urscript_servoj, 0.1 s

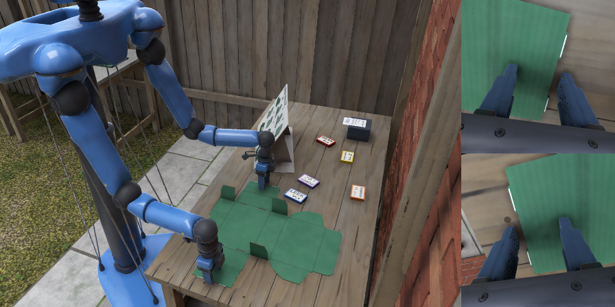R joints 7 18 77 4 -95 -6, 542 -253 22, 0 7 -100, 0 100 7, 50. L joints 8 18 77 4 -95 -7, 540 262 21, 0 -7 -100, -1 100 -7, 50. Torso joints 705. Base. Camera 954 -925 1057, -36 74 -57, 91 41 -4
servoj([0.1148, 0.3070, 1.3485, 0.0711, -1.6600, -0.1122]) # right
rq_move(120) # right
servoj([0.1342, 0.3062, 1.3482, 0.0719, -1.6661, -0.1191]) # left
rq_move(120) # left
set_torso([0.705])
set_base([0.000, 0.000, 0.0000])

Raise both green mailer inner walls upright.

servoj([0.1170, 0.3086, 1.3230, 0.0711, -1.6358, -0.1160]) # right
servoj([0.1342, 0.3071, 1.3238, 0.0719, -1.6415, -0.1208]) # left
set_base([0.000, 0.000, -0.0001])
